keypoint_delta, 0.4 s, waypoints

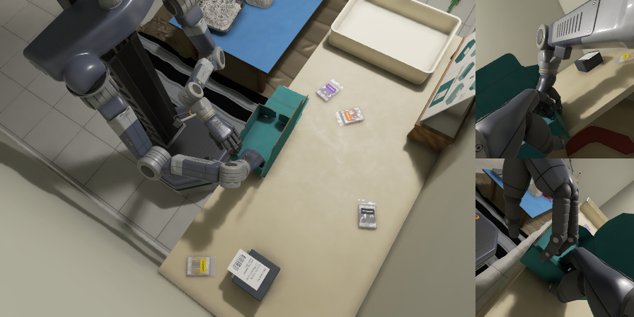R -40 1171 421, 5 100 -3, 47 0 89, 5, tips 15 37 123, 20 58 126, 4 58 125, -13 57 122, -27 57 109. L -119 1121 467, 22 90 -37, -69 41 60, 50, tips 15 -14 124, 21 -79 125, 4 -79 123, -13 -80 122, -28 -82 109. Base. Camera 1194, -7 93 36, 100 7 0

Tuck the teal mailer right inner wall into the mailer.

R504503497503500506498500496t500501499i500500500m500500500r500500500l500500500 L534483529499496497474509502t500495500i500508500m500507502r500505500l500509500 B500500500
